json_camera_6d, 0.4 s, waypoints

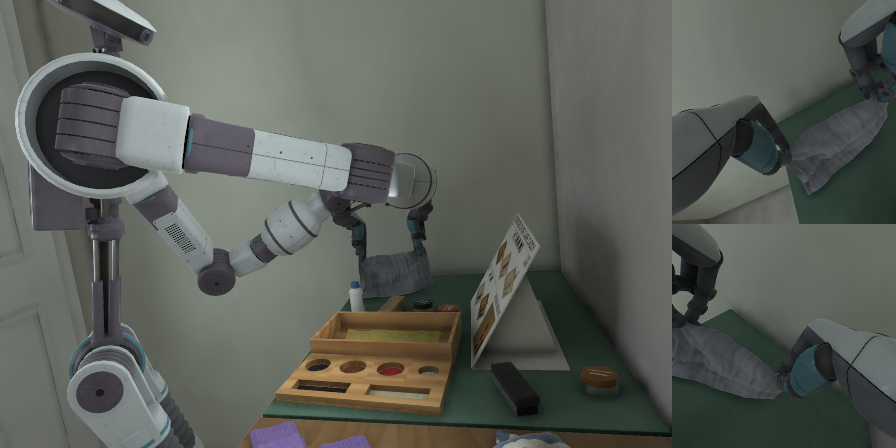R 271 83 1472, 15 98 15, 15 -17 97, 0, tips 19 47 153, 26 65 155, 9 56 79. L 85 106 1506, 18 97 13, -24 18 -95, 0, tips 22 -50 152, 25 -69 153, 9 -56 78. Base. Camera 475, -13 -98 -15
{"right": {"position": [0.271, 0.083, 1.472], "rotation": [-0.978, 0.121, 0.172, 0.150, -0.168, 0.974], "gripper": 0.000, "thumb": [0.019, 0.047, 0.153], "index": [0.026, 0.065, 0.155], "middle": [0.009, 0.056, 0.079]}, "left": {"position": [0.085, 0.106, 1.506], "rotation": [0.953, -0.141, -0.270, -0.244, 0.176, -0.954], "gripper": 0.000, "thumb": [0.022, -0.050, 0.152], "index": [0.025, -0.069, 0.153], "middle": [0.009, -0.056, 0.078]}, "base": [0.000, 0.000, 0.000]}

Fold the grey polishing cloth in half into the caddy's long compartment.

{"right": {"position": [0.271, 0.083, 1.472], "rotation": [-0.978, 0.121, 0.172, 0.150, -0.168, 0.974], "gripper": 0.000, "thumb": [0.023, 0.059, 0.149], "index": [0.028, 0.049, 0.149], "middle": [0.009, 0.056, 0.079]}, "left": {"position": [0.085, 0.106, 1.506], "rotation": [0.953, -0.140, -0.270, -0.244, 0.176, -0.954], "gripper": 0.000, "thumb": [0.022, -0.056, 0.150], "index": [0.026, -0.063, 0.152], "middle": [0.009, -0.056, 0.078]}, "base": [0.000, 0.000, 0.000]}
